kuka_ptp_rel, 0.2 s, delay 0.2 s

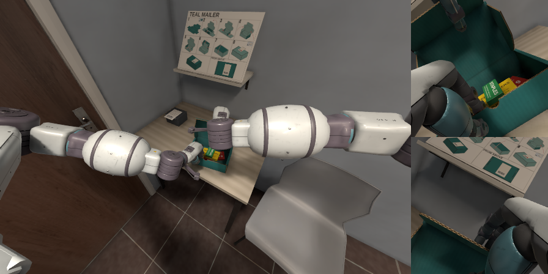R joints 113 22 -104 117 16 -84 107, 717 125 1005, 46 13 -88, 88 2 47, 48, tips 21 24 153, 30 92 155, 6 93 155. L joints 98 62 -110 131 -1 -63 97, 616 192 842, 32 -3 -95, -94 8 -32, 0, tips 21 -48 153, 32 -65 156, 5 -65 153. Torso joints 462. Base. Head 18 44. Camera 203 25 1425, 69 22 -69, 30 -95 0

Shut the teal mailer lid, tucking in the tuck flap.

R: PTP_REL {A1 0.24, A2 -0.04, A3 1.11, A4 -1.13, A5 3.87, A6 1.24, A7 -1.77}
